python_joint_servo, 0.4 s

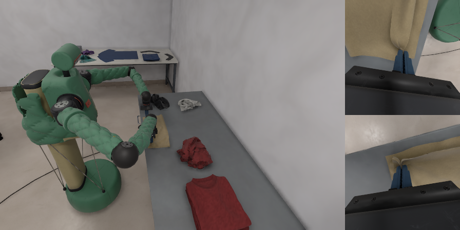R joints 98 53 -115 127 81 -72 74, 592 -211 839, 0 0 -100, -1 100 0, 2. L joints 78 48 -92 127 -104 86 -17, 587 134 841, 0 0 -100, -99 11 0, 2. Torso joints 629. Base. Camera 492 -1208 1814, 20 79 -58, 98 -21 5
right.servo_j([1.704, 0.931, -2.007, 2.223, 1.422, -1.264, 1.293])
right.gripper.move(0.002)
left.servo_j([1.355, 0.832, -1.599, 2.213, -1.812, 1.505, -0.291])
left.gripper.move(0.002)
torso.move(0.629)
base.move(0.000, 0.000, 0.000)

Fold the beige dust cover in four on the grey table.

right.servo_j([1.787, 0.928, -1.959, 2.196, 1.540, -1.323, 1.242])
right.gripper.move(0.000)
left.servo_j([1.428, 0.833, -1.540, 2.183, -1.703, 1.562, -0.322])
left.gripper.move(0.006)
